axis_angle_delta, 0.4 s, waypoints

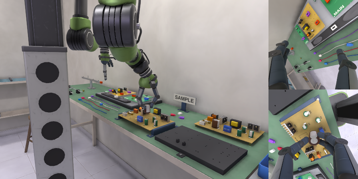R 303 -23 104, -1 0 -100, -98 20 1, 22, tips 0 -19 145, 12 19 146, -12 20 147. L 294 492 222, 33 43 -84, -52 -66 -55, 126, tips 0 75 145, 12 -74 147, -12 -74 147. Base. Camera -141 -709 342, 47 86 -19, 88 -47 1

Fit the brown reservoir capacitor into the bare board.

right position: -3.2 5.7 -1.5; rotation: 0.01 0.03 1.00 18.7; gripper: 0.7; thumb: 0.0 1.6 -0.6; index: 0.0 -1.2 -0.4; middle: 0.0 -1.5 -0.5
left position: 0.0 0.0 0.0; rotation: -0.12 0.00 -0.99 0.6
base: 0.0 -0.1 0.0
